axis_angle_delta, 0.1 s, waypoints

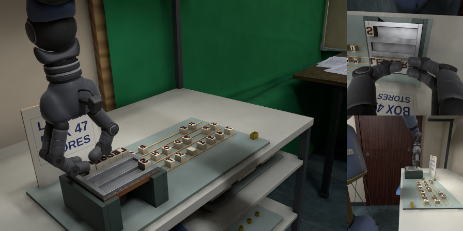R 684 110 104, -1 -8 -100, -13 99 -8, 9, tips 0 -17 158, 15 14 160, -15 14 160. Base. Camera 125 316 421, 74 -56 -37, -62 -79 -5

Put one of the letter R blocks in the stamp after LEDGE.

position: 0.0 -0.1 0.0; rotation: 0.06 0.97 0.22 0.3; gripper: 0.5; thumb: 0.0 0.2 0.0; index: 0.0 -0.1 -0.1; middle: 0.0 -0.2 -0.1
base: 0.0 0.0 0.0
